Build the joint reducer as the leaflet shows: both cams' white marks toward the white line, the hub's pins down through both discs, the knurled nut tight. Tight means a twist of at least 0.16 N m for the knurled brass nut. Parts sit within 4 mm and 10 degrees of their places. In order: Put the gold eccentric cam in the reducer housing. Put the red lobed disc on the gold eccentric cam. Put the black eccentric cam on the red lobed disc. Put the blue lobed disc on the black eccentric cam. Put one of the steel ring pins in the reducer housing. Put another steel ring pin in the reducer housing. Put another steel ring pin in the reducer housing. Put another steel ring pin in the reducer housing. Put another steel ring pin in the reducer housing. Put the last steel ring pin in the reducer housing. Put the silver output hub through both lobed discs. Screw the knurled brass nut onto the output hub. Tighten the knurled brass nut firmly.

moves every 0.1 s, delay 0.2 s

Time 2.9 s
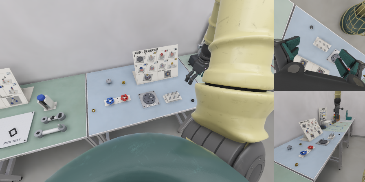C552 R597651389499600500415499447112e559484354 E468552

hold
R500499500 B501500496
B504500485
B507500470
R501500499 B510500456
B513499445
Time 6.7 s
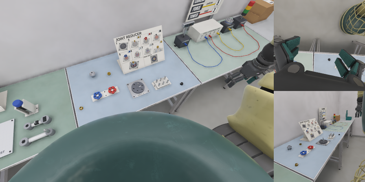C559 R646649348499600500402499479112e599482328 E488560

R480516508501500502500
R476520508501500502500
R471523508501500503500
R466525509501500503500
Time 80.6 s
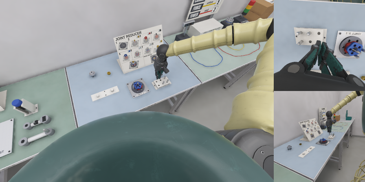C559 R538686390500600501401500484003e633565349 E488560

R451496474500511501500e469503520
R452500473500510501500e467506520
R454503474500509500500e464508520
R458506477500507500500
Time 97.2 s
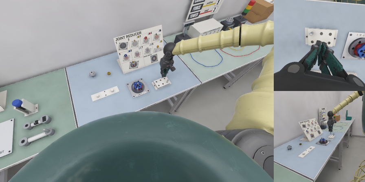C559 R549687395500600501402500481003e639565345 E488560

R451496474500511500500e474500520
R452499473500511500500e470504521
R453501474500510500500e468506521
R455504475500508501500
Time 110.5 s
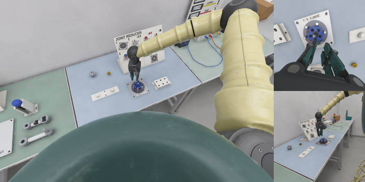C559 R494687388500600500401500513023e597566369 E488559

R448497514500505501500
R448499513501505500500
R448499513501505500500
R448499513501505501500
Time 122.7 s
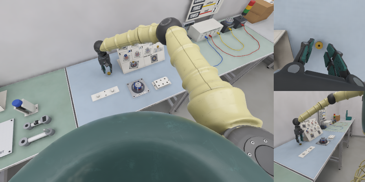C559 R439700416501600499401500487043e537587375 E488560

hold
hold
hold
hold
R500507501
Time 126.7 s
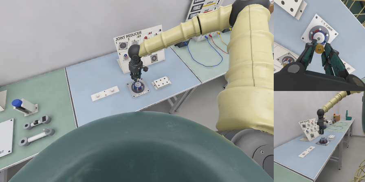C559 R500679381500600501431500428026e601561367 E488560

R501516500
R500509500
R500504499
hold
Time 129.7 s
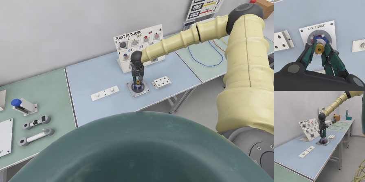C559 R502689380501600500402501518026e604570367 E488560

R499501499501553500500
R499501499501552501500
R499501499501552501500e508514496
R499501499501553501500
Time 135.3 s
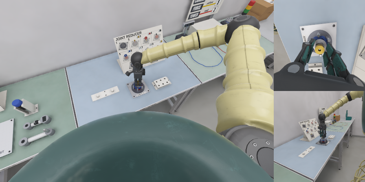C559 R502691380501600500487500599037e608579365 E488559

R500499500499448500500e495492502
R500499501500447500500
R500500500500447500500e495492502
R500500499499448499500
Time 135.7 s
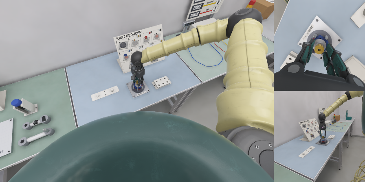C559 R502690380500600500420500561037e606573366 E488560

R499500500499448499500e496493502
R499500500499447500500
R500499499499447500500
R500498500500447500500
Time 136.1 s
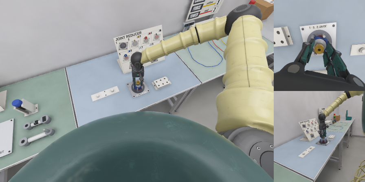C559 R502691380501600500401501487037e603570367 E488559

R500500500500448500500e497494501
R499500500499448500500
R500500500499463500500
R500500500500484500500
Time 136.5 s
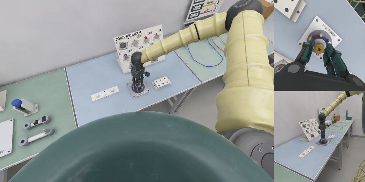C559 R502691380500600501439501420037e601566368 E488560

hold
hold
R499499500500500500480
hold
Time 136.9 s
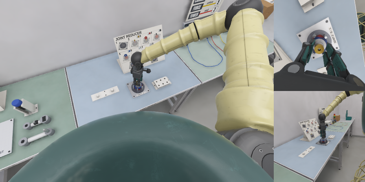C559 R502691380500600500469500405037e600565368 E488560

hold
hold
R500500499500501500500
R500500499500516500500
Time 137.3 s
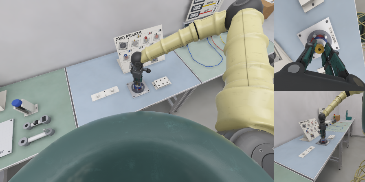C559 R502691380500600500469500405026e600565368 E488560

R500500499500537500500e503506499
R500500499501549500500e506511498
R499500499501552500500
R499500499501553500500
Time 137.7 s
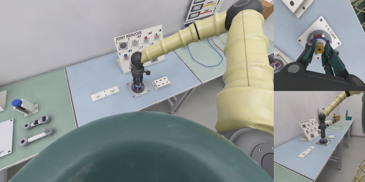C559 R502691380500600500438500421026e601566368 E488560

R499500499501554500500e506510498
R499500499501554500500
R499500499500553500500
R499500499500553500500
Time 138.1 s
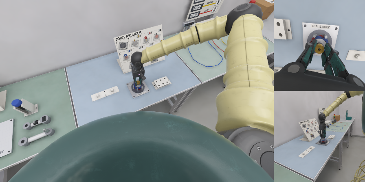C559 R502691380500600501401501488026e604570367 E488560

R499500499501553500500
R499500499501553500500
R499500499500553500500
R499500499500554500500e509516496
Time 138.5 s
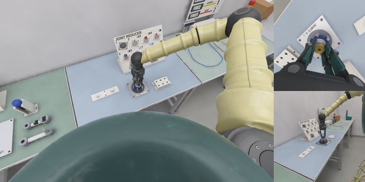C559 R502691380501600501421500561026e605572366 E488560

R499500499501553500500
R499500499501553500500
R499500499501553500500e506510497
R499500499501554500500
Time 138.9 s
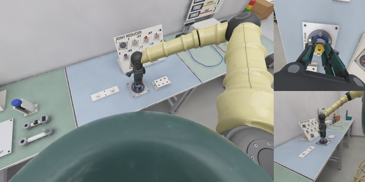C559 R502690380501600500487500599026e607577365 E488560

R499500499501553500500e507513496
R499500499502553500500
R499500499502553500500
R499500499501553500500e504510497
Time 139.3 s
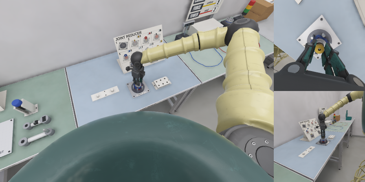C559 R502691380501600500561500579026e609582364 E488560

R499500499501554500500
R499500499501554500500e505513496
R499500499501553500500
R499500499501553500500
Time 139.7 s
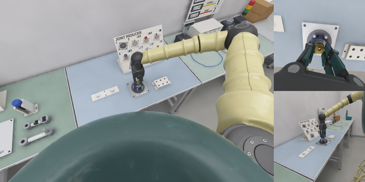C559 R502691380501600500599499512026e611586363 E488560

R499500499501553500500e503510497
R499500499501553500500
R499500499501553500500e504513496
R499500499500553500500
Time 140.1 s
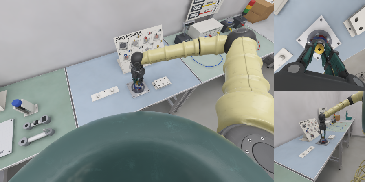C559 R503691380501600500579500439026e613590361 E488560

R499500499500545500500
R499500499501525500500
R499500499500508500500
hold
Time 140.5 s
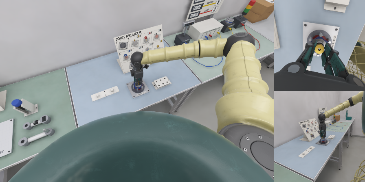C559 R502691380501600500522500402026e614595360 E488560

hold
R499500499500500500511
hold
hold
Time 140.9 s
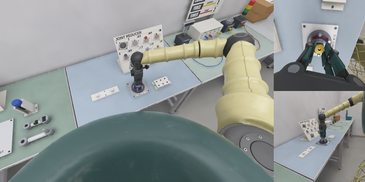C559 R502691380501600500519500402027e614595360 E488560

hold
R500500500500492500500
R500500500500472500500e499497501
R499499500500454500500
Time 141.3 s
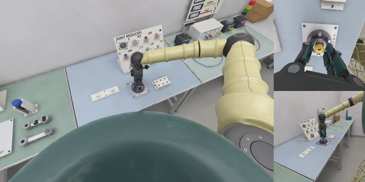C559 R502691380501600500520500402037e614595360 E488560

R499499499499448500500
R500499499499448500500e497490503
R500500500499447500500
R500500500499447500500
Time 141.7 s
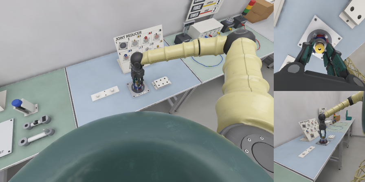C559 R502691380501600500576500435037e613592361 E488560

R500499501499447500500e497490503
R500500500499448500500
R500500499500448500500
R500499500500447500500e496489503
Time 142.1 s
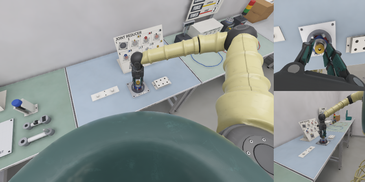C559 R502691380501600500600499508037e612587363 E488560

R499499500499447500500
R499499500499447500500
R500500500499448500500e497492502
R500500500499448500500
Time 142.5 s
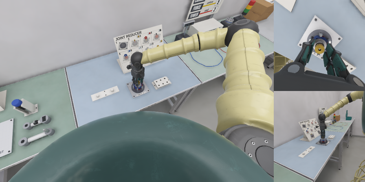C559 R502691380501600500565499576037e610583364 E488560

R500500500499448500500
R500499499500447500500e496492502
R499499499500447500500
R500500500499447500500
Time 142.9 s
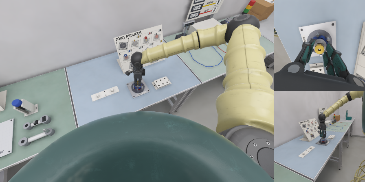C559 R502691380501600500493500600037e608579365 E488560

R500500500499447500500e493490503
R500500500499448500500
R499499500500448500500e495492502
R500499500500448499500
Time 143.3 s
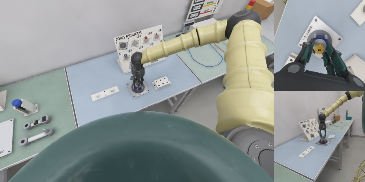C559 R502691380500600500424500565037e606574366 E488560

R500499499499447499500e496491502
R499499500499447500500
R500501500499447500500
R500500500500448500500e494491502
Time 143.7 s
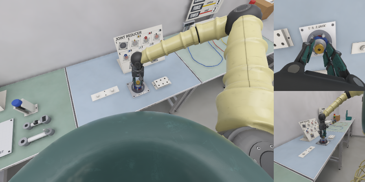C559 R502691380501600500400501492037e604570367 E488560

R500499500500448500500e496495501
R500499499499447500500
R500500500499449500500
R499500500500467500500
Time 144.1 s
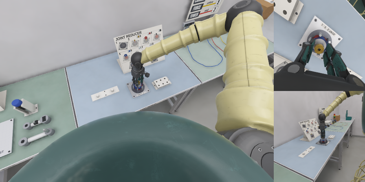C559 R502691380500600501435501424037e602567368 E488560

R499500500500488500500
hold
hold
R500499500500500500480
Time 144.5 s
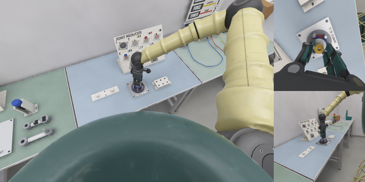C559 R502691380500600500469500405037e600564368 E488560

hold
R499500499
hold
R499500499500502500500
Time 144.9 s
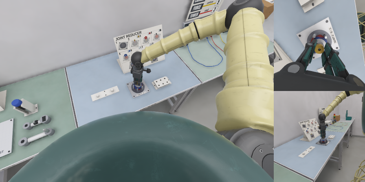C559 R502691380500600500469500405026e600564368 E488560

R499500499500519500500e504506499
R499500499501540500500
R499500499501551500500
R499500499501553500500e506510498
R499500499501553500500
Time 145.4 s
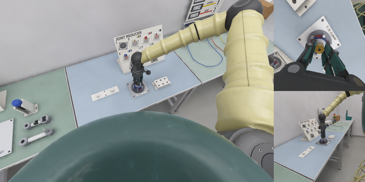C559 R502691380500600500443500418026e601566368 E488560

R499500499501554500500
R499500499500554500500
R499500499500553500500e506510498
R499500499501553500500
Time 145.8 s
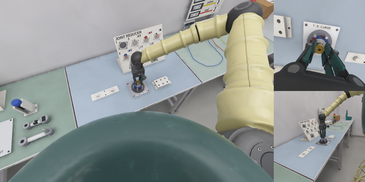C559 R502690380501600501402501482026e603569367 E488560

R499500499501553500500
R499500499501553500500e507512497
R499500499500554500500
R499500499500554501500
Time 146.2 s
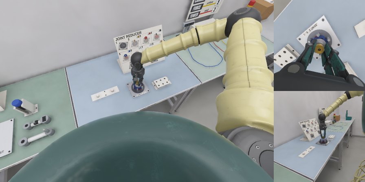C559 R502691380501600501417500556026e605573367 E488559

R499500499501553501500e506509497
R499500499501553500500
R499500499501554500500e505512497
R499500499501554500500
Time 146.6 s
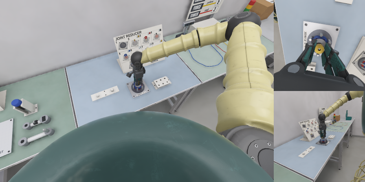C559 R502691380501600500481500598026e607577365 E488560

R499500499501553500500
R499500499501553500500e507512496
R499500499501553500500
R499500499501553500500
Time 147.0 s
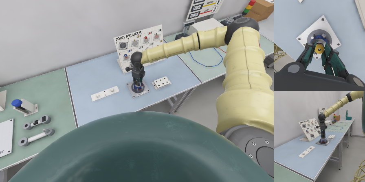C559 R502691380501600500557500582026e609581364 E488560

R499500499501553500500e504510497
R499500499501553500500
R499500499501554500500e504514496
R499500499501554500500
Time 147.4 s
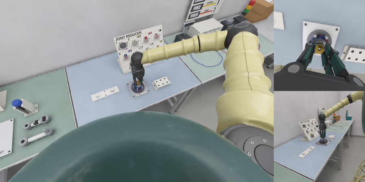C559 R502691380500600500598500519026e611586363 E488560

R499500499501553500500
R499500499501553500500e502511497
R499500499500553500500
R499500499500554500500e503513496
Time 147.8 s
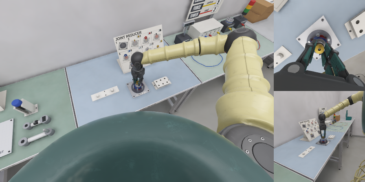C559 R502691380500600500582500443026e613591361 E488560

R499500499500542500500
R499500499500520500500
hold
R499500499500501500500
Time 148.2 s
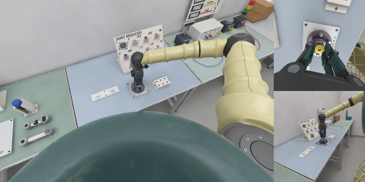C559 R503691380501600500524500403026e614595360 E488560

hold
hold
R499500499500500500511
hold
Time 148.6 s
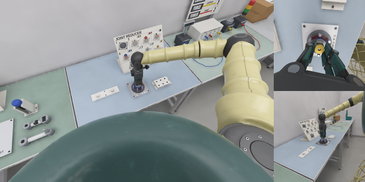C559 R503691380501600500520500402026e614595360 E488560

hold
hold
R499500500500488500500
R500500500500467500500
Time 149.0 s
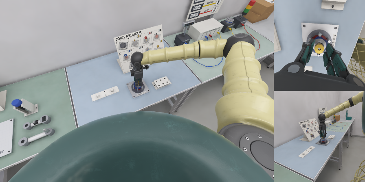C559 R502691380501600500520500402037e614596360 E488560

R500499500500453500500e497491503
R499499499499448500500
R500500499499447500500
R500499500500448500500e497490503
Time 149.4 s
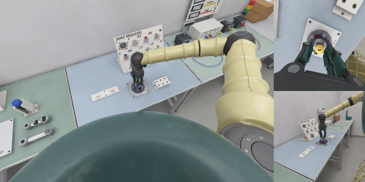C559 R502691380501600501557500418037e613593361 E488560

R500500500500448500500
R500499500499447500500
R500499500499447500500e495491503
R499500500499448500500
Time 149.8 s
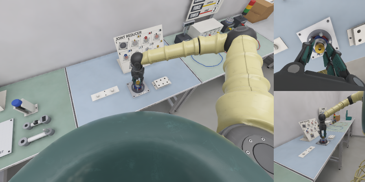C559 R502691380501600501598500482037e612588362 E488560

R500500499499448500500
R500499500500447500500e495490503
R499499500500447500500
R500500500499448500500e497492502
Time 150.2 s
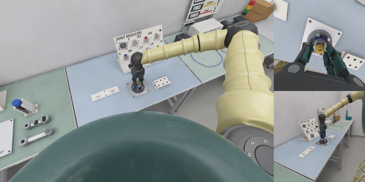C559 R502691380501600500582499557037e610584364 E488560

R500500500499448500500
R500500500499448500500
R500500500499447500500e494491503
R499499500500447500500
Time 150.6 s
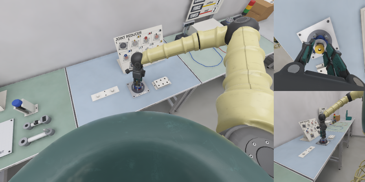C559 R502692380500600500518500598037e608580365 E488560

R499499499500448500500e496492502
R500499500499448500500
R500500500499447499500
R499500500500447500500e496491502
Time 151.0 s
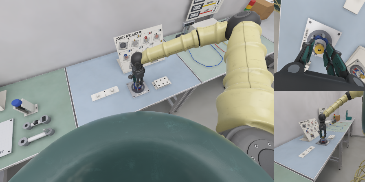C559 R502691380500600501443500582037e606575366 E488560

R500500499499447500500
R500499500499448500500e495491502
R500499500500447500500
R500500500500447500500e494492502
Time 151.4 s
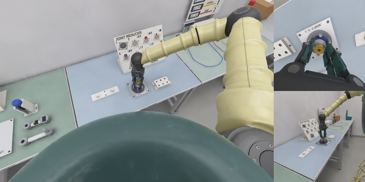C559 R502692380500600500402500518037e604571367 E488560

R499500500499448499500e495493502
R500499500499448499500
R500499500499447500500e496493501
R499499500500452500500
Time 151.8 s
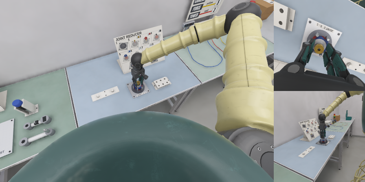C559 R502692380501600500418501443037e602568368 E488559

R500500499500471500500
hold
hold
R500500500500500500480
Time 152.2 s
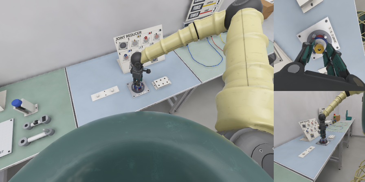C559 R502691380501600501468501405037e600564368 E488560

hold
R499500500
hold
R499500499500501500500
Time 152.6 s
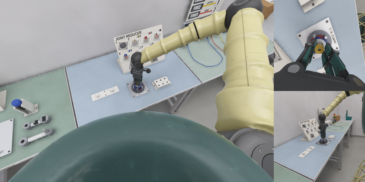C559 R502691380501600500470500405027e600564368 E488560

R499500499500514500500
R499500499500535500500e504507499
R499500499501548500500
R499500499501552500500
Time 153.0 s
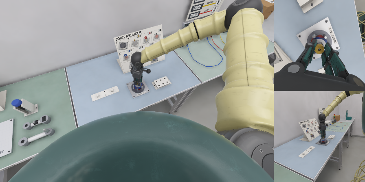C559 R502691380501600500462501408026e600565368 E488560

R499500499501553500500e506510498
R499500499501554500500
R499500499501554500500
R499500499501553500500e506510498
